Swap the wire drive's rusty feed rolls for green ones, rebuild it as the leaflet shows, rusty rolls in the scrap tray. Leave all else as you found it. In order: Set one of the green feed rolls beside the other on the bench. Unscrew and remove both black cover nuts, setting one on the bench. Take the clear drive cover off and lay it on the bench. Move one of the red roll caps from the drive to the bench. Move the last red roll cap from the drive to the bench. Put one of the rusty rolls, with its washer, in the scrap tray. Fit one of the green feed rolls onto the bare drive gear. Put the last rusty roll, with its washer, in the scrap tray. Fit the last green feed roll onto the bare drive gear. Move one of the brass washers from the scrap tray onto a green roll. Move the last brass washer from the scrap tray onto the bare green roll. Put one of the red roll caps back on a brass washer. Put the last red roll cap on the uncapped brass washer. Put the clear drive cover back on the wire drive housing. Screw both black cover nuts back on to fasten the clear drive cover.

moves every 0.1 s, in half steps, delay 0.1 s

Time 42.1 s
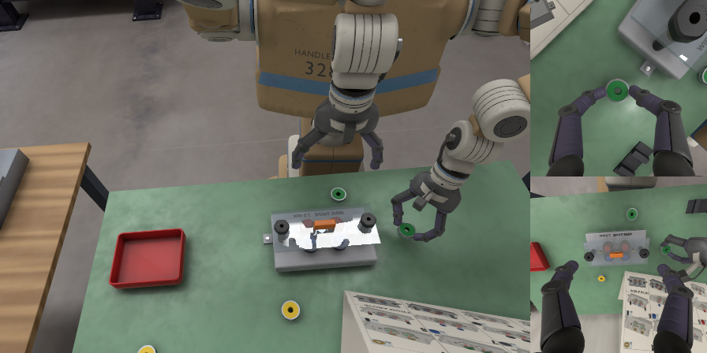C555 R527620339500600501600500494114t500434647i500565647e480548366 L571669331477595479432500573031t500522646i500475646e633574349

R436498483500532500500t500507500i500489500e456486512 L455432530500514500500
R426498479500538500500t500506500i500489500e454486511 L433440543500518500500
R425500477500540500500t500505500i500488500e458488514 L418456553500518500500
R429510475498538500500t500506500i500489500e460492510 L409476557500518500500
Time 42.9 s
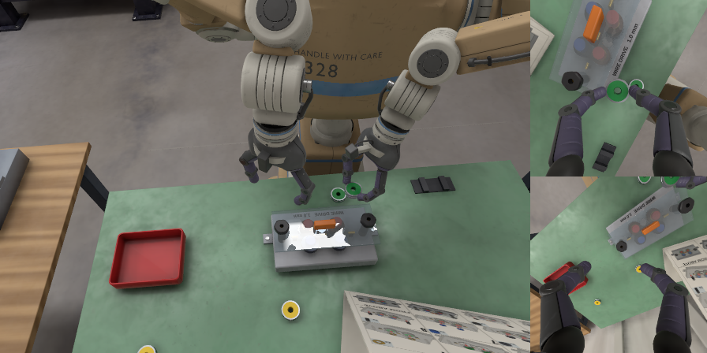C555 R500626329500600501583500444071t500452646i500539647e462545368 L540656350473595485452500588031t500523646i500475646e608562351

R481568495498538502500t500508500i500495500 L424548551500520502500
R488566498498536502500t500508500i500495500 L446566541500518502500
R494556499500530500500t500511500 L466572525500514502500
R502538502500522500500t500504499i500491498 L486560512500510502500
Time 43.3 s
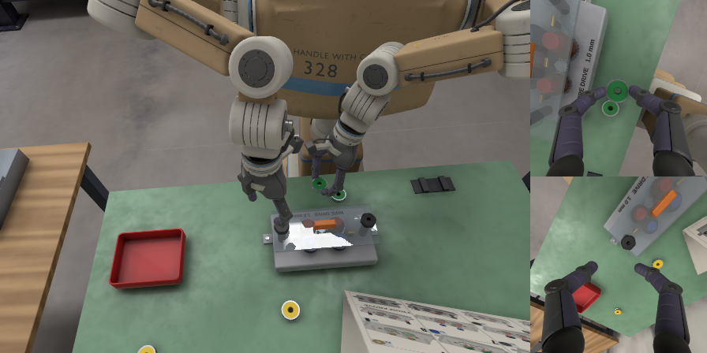C555 R496641328500600501565501424052t500462646i500531647e456554362 L526668360472595489464500593031t500523646i500475646e589569352

R504522503498514500500t500519495i500470489 L499544504500508502500
R504508503t500506499i500493498 L502530502
R502500502t500520495i500479492 L502520502
Rt500495502i500517505 L504508503
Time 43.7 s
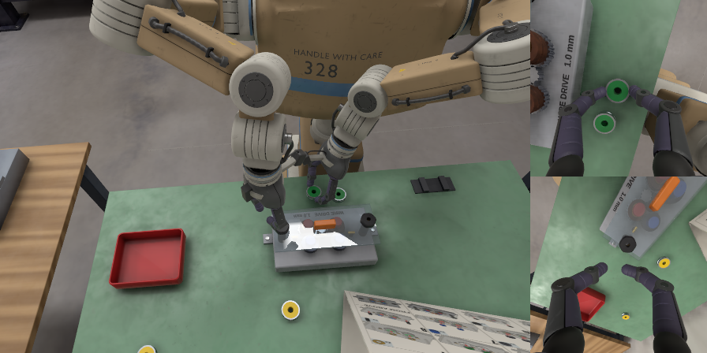C555 R496646328500600500558500419021t500475644i500513642e455558360 L524677361471595491468500595031t500523646i500475646e585578351

hold
Rt500489503 L502498502
hold
hold
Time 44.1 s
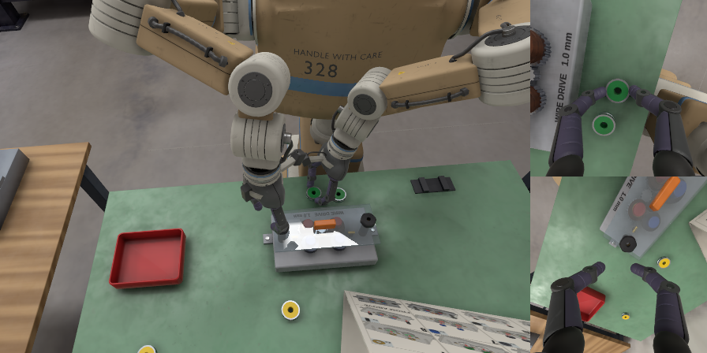C555 R496646328500600500558500419039t500471645i500527646e455558360 L524678361470595491468500595031t500523646i500475646e585579351

hold
R503496505
hold
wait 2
R516496504 Lt500495498i500508498
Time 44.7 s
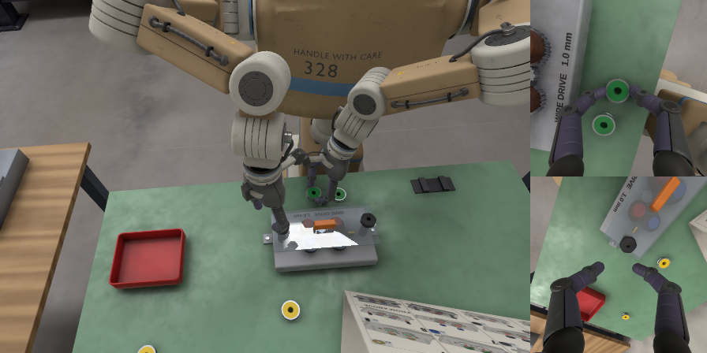C555 R496646328500600500558500419041t500471646i500528646e455558360 L524678361470595491468500595031t500523646i500475646e585579351

R528498504 Lt500501500i500501500
R532514505e528506490 Lt500502500i500498500
R528528504 L502496500i500499500
R518528505 L502484500t500502500i500497500
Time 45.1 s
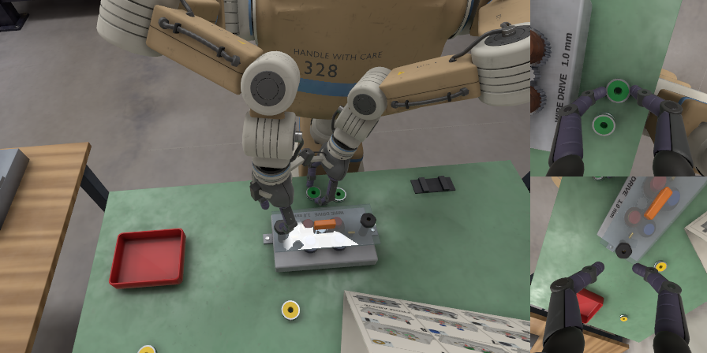C555 R500647328500600500558500419041t500471646i500528646e459558359 L524678361470595490468500595033t500525646i500475646e585579351

R508520503 L502468500t500503500i500497500
R502510502 L504446501t500504500
L507426495500498498500i500499500
L514418486503494494500
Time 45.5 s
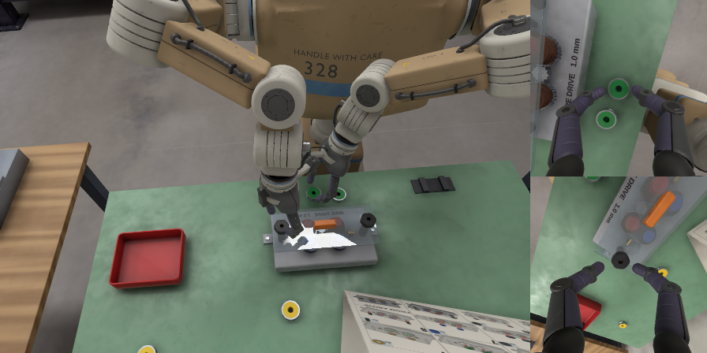C555 R502652328500600500558500419041t500471646i500528646e460561357 L524672360470595491468500595040t500528646i500471646e587574351

L524420473505492491500
L532432462508490489500
L537446453508486487500
L542462446508484485500
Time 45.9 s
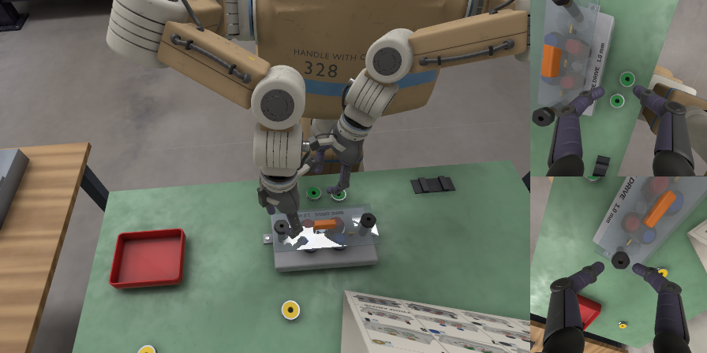C555 R502652328500600500558500419041t500471646i500528646e460561357 L529656355476597492463498593042t500529646i500471646e594563353

L545474444509484483500
L547482440509482481500
L545490442509482483500
L542498446506484485500
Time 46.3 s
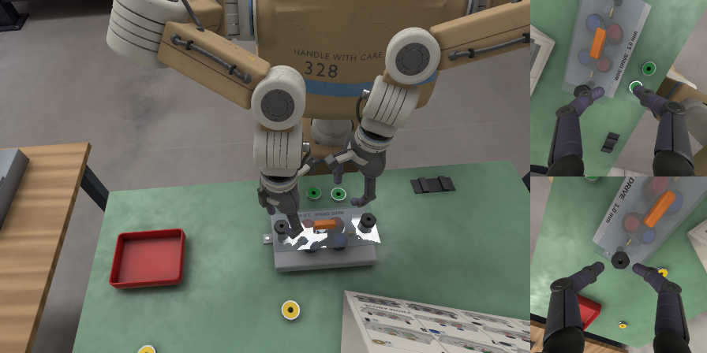C555 R502652328500600500558500419041t500471646i500528646e460561357 L539650342488599497452497587042t500529646i500471646e597560354

L538504451504486484500
L527510466502490488500
L514510484501496494500
L509506495
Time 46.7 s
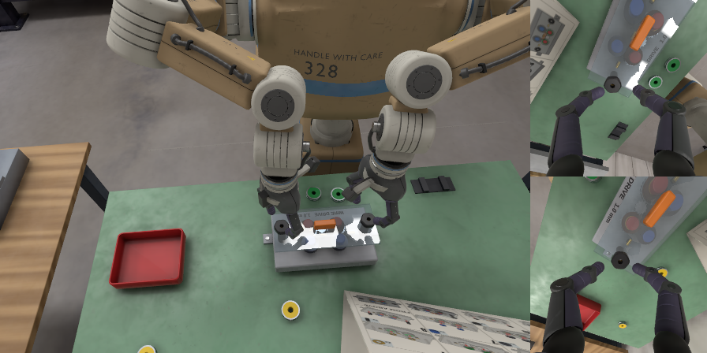C555 R502652328500600500558500419041t500471646i500528646e460561357 L546651332499600500443499582042t500529646i500471646e595561354

hold
hold
hold
hold
hold
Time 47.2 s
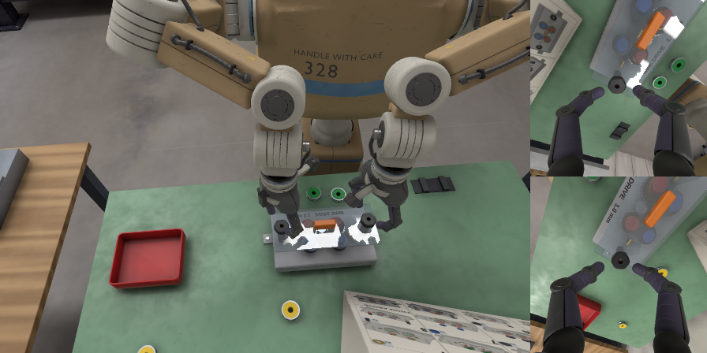C555 R502652328500600500558500419041t500471646i500528646e460561357 L547652331500600501442499582042t500529646i500471646e594562354

L503498505
hold
L504498503
hold
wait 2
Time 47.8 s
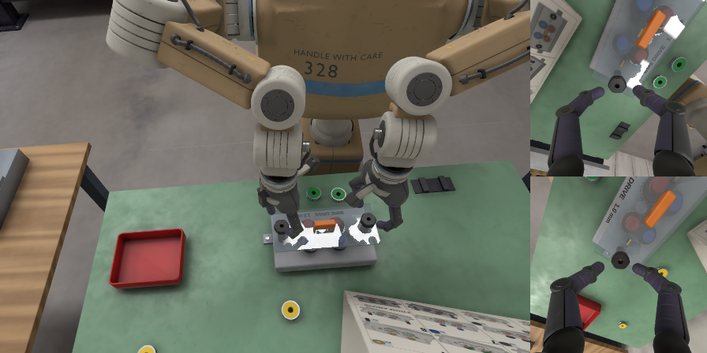C555 R502652328500600500558500419041t500471646i500528646e460561357 L548652331500600501442499582042t500529646i500471646e595562354

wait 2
R504510501 L502512502
R506522501 L504524501
R504524501 L504526501
R504520501t500504500i500496500 L502522502t500495500i500505500
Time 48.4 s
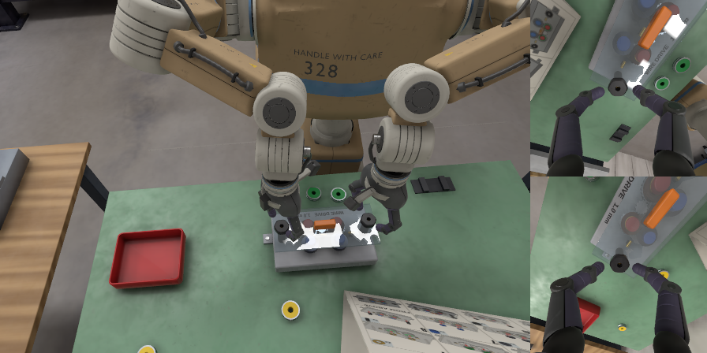C555 R503656328500600500558500419041t500471646i500528646e461563356 L548656331500600501442500582042t500529646i500471646e595563353

R502510502 L500510502498498500500
Rt500504500i500496500 L502502502t500495500
Rt500504500i500496500 Lt500495500i500505500
Rt500504500i500496500 Lt500495500i500505500
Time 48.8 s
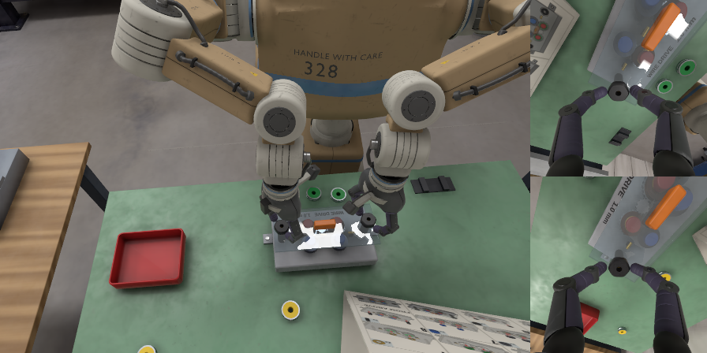C555 R503658328500600500558500419033t500475646i500525646e461565355 L548658330500600500441500581032t500524646i500476646e594565352

Rt500504500i500496500 Lt500495500
R502498502t500504500i500501500 Lt500493498i500509497
Rt500506498i500490497 Lt500486494i500520492
R502498502500494500500t500512495i500479492 L502498502500496500500t500481491i500529487
R502498502500466500500t500518493i500471488 L502498502500466500500i500528488
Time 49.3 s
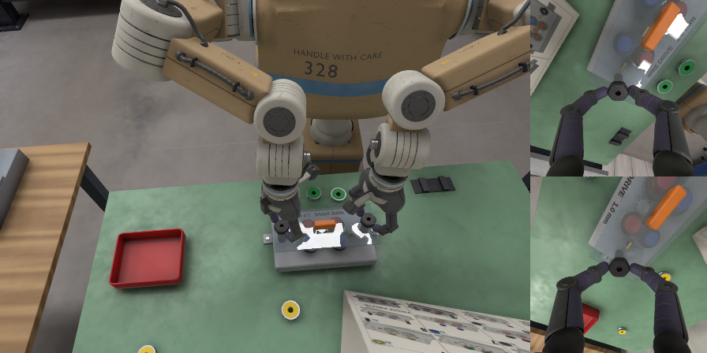C555 R503658328500600500559500419028t500478646i500523646e461565355 L548658331500600500441500581026t500521646i500478646e594565352

R502496502500434500500 L502496502500434500500t500481492i500528488
R502496502500418500500t500518493e513484506 L502496502500418500500
R502496502500422500500 L502496502500422500500
R501496504500450500500 L504496503500450500500
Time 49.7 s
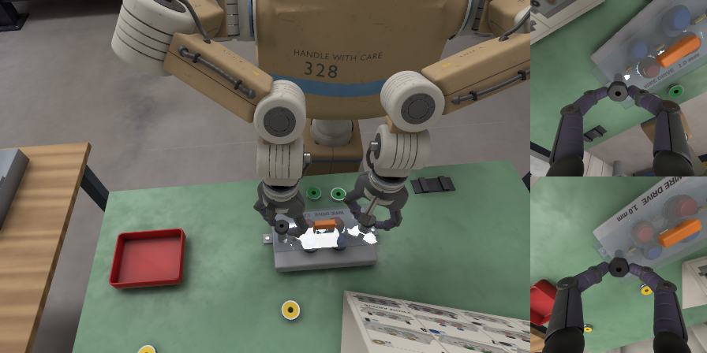C555 R503658328500600501589500455025t500479645i500521646e462563356 L548658331500600500411500545025t500520645i500479646e595568351

R501496504500482500500 L504496503500482500500
hold
hold
R502496502500458500500 L502496502500458500500
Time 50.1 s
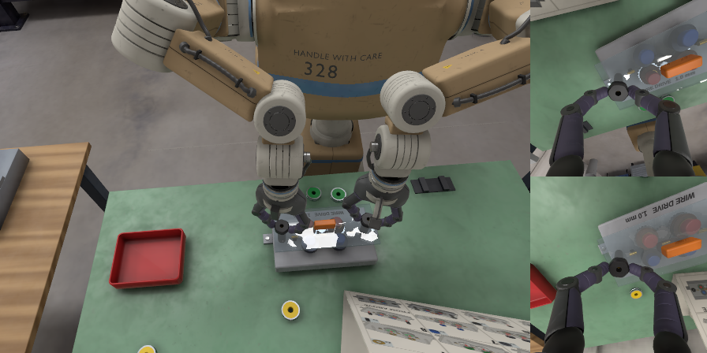C555 R503658328500600501595500468025t500479645i500521646e463562356 L548658330500600501405500532025t500521645i500479646e595569350

R502496502500414500500t500517494i500475490 L502496502500414500500t500482493i500526489e501510496
R501496504500398500500 L504496503498398500500e500500500
R501496504498394500500t500516494i500476491e508494501 L504496503498394500500t500483494i500525490
R501496504498396500500 L501496504500396500500e500504498
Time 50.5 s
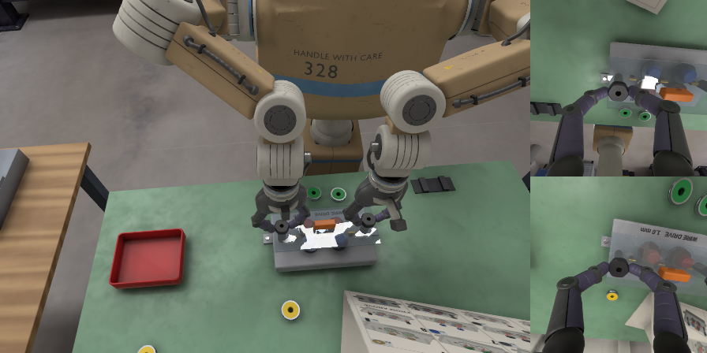C555 R503658328500600501596500527025t500479645i500521646e464560357 L548658330500600500404500473025t500521646i500479646e595570350

R502496502500396500500e502504498 L501496504500396500500i500524491e498500502
R502496502500398500500t500515494i500477491 L501496504500398500500e498504500
R501496504500396500500e503504496 L502496502500396500500e498502502
R501496504500396500500 L502496502500396500500e498502500
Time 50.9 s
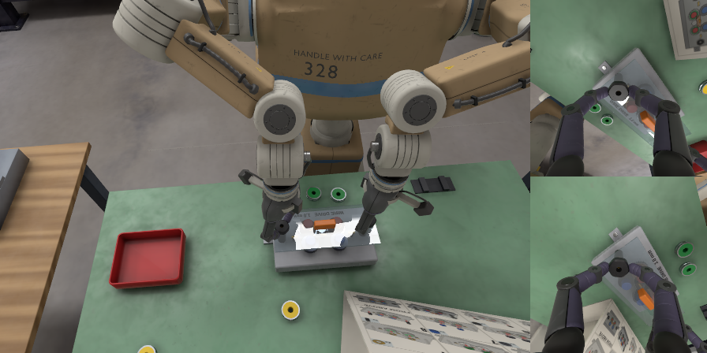C555 R503658328500600500550499587025t500479645i500521646e464559358 L548658330500600500450500413025t500521646i500479646e596571350

R501498504500396500500e503506496 L501496504500396500500e498500502
R500496502500396500500 L501496504500396500500e498498502
R500496502500396500500e502502498 L501496504500396500500e498502500
R501496504498394500500e501506496 L501496504500394500500e498502500
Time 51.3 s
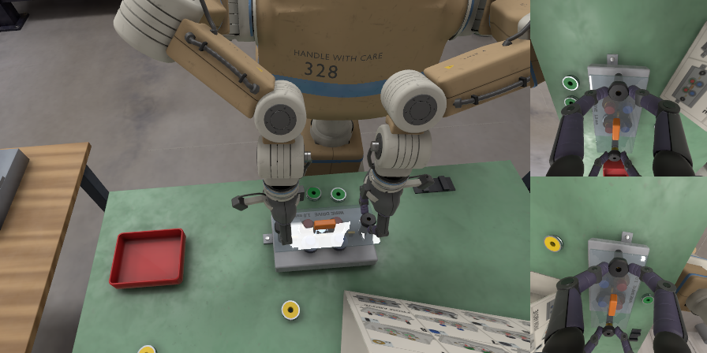C555 R503658328500600501474499597025t500479645i500521646e465559358 L548658330500600500525500403025t500521646i500479646e596570350

R501496504498396500500 L501496504500396500500e498502500
R500496502500394500500e503504496 L501496504500394500500e498500500
R500496502500396500500 L501496504500396500500e498502500
R500496502500396500500e499508496 L501496504500396500500e498502500
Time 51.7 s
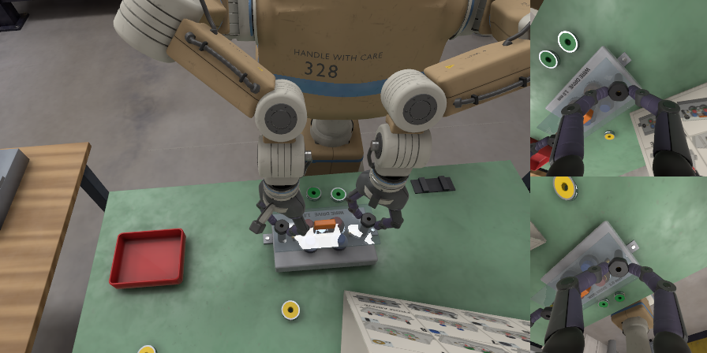C555 R503658328500600501414500551025t500479645i500521646e465559358 L548658330500600500586500449025t500521646i500479646e596570350

R502496502500396500500 L501496504500396500500e498500502
R500498502500394500500e500504498 L502496502500394500500e498502500
R499496504500396500500 L502496502500396500500e498502500
R502496502500398500500e501506496 L502498502500396500500e500504498
